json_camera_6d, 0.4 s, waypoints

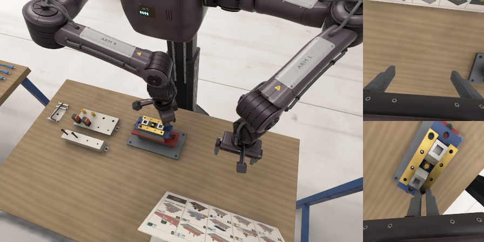R -58 2 814, 2 49 87, -34 -81 47, 8. L 179 119 714, 3 49 87, -95 -25 17, 110. Base. Camera 857, -3 -49 -87
{"right": {"position": [-0.058, 0.002, 0.814], "rotation": [-0.940, 0.305, -0.151, -0.340, -0.814, 0.470], "gripper": 0.008}, "left": {"position": [0.179, 0.119, 0.714], "rotation": [-0.306, 0.833, -0.461, -0.952, -0.254, 0.172], "gripper": 0.110}, "base": [0.000, 0.000, 0.000]}

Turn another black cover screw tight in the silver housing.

{"right": {"position": [-0.059, 0.001, 0.814], "rotation": [-0.910, 0.371, -0.186, -0.414, -0.788, 0.455], "gripper": 0.023}, "left": {"position": [0.179, 0.119, 0.714], "rotation": [-0.306, 0.833, -0.461, -0.952, -0.254, 0.173], "gripper": 0.110}, "base": [0.000, 0.000, 0.000]}
